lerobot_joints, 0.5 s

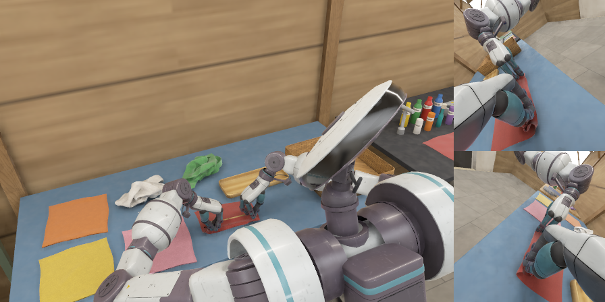R joints 73 38 -59 92 87 -69 -49, 685 -76 835, -1 0 -100, 0 100 0, 0, tips 18 53 153, 30 61 154, 5 62 154. L joints 68 38 -53 91 86 -71 -53, 692 106 828, 1 -1 -100, 0 100 -1, 0, tips 22 -57 152, 30 -68 154, 7 -58 153. Torso joints 481. Base. Camera -342 420 1898, 78 -30 -55, -38 -92 -4
{"right_j1.pos": 72.5, "right_j2.pos": 38.0, "right_j3.pos": -59.3, "right_j4.pos": 92.5, "right_j5.pos": 87.2, "right_j6.pos": -68.6, "right_j7.pos": -49.3, "right_grip.pos": 0, "right_thumb_x.pos": 18.4, "right_thumb_y.pos": 52.8, "right_thumb_z.pos": 152.6, "right_index_x.pos": 30.3, "right_index_y.pos": 61.0, "right_index_z.pos": 154.4, "right_middle_x.pos": 5.2, "right_middle_y.pos": 61.8, "right_middle_z.pos": 153.7, "left_j1.pos": 68.4, "left_j2.pos": 38.4, "left_j3.pos": -53.1, "left_j4.pos": 91.4, "left_j5.pos": 86.0, "left_j6.pos": -71.0, "left_j7.pos": -53.5, "left_grip.pos": 0, "left_thumb_x.pos": 21.7, "left_thumb_y.pos": -57.3, "left_thumb_z.pos": 151.5, "left_index_x.pos": 29.6, "left_index_y.pos": -68.5, "left_index_z.pos": 154.1, "left_middle_x.pos": 7.0, "left_middle_y.pos": -58.2, "left_middle_z.pos": 152.9, "t1.pos": 480.9, "forward.pos": 0.0, "left.pos": 0.0, "turn_left.pos": 0.0}

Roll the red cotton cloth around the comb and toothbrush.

{"right_j1.pos": 73.4, "right_j2.pos": 36.8, "right_j3.pos": -59.6, "right_j4.pos": 92.8, "right_j5.pos": 86.0, "right_j6.pos": -68.9, "right_j7.pos": -47.6, "right_grip.pos": 0, "right_thumb_x.pos": 25.9, "right_thumb_y.pos": 85.7, "right_thumb_z.pos": 137.1, "right_index_x.pos": 28.1, "right_index_y.pos": 38.2, "right_index_z.pos": 143.1, "right_middle_x.pos": 7.1, "right_middle_y.pos": 51.4, "right_middle_z.pos": 148.2, "left_j1.pos": 68.3, "left_j2.pos": 38.4, "left_j3.pos": -53.1, "left_j4.pos": 91.3, "left_j5.pos": 86.0, "left_j6.pos": -71.0, "left_j7.pos": -53.5, "left_grip.pos": 0, "left_thumb_x.pos": 26.1, "left_thumb_y.pos": -84.7, "left_thumb_z.pos": 137.6, "left_index_x.pos": 28.9, "left_index_y.pos": -48.5, "left_index_z.pos": 145.2, "left_middle_x.pos": 7.1, "left_middle_y.pos": -49.8, "left_middle_z.pos": 148.3, "t1.pos": 480.8, "forward.pos": -0.1, "left.pos": 0.0, "turn_left.pos": 0.0}
